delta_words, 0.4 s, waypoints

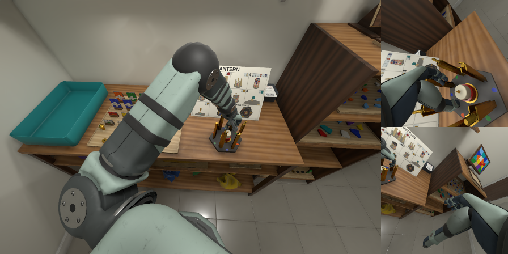R 402 262 81, 0 100 1, 55 -1 84, 81, tips 13 -10 103, 18 89 104, 3 90 105, -11 90 102. L 197 563 427, -14 99 0, -85 -12 -51, 48, tips 13 -8 105, 20 -69 105, 5 -70 105, -9 -34 55. Base. Head 33 53. Camera 684, 0 80 60, 100 0 0

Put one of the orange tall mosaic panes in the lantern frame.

R tipaway 0 L up 76 near 1 tipaway 0 close 1t500500500i500500500m500499500r500500501 B500500500
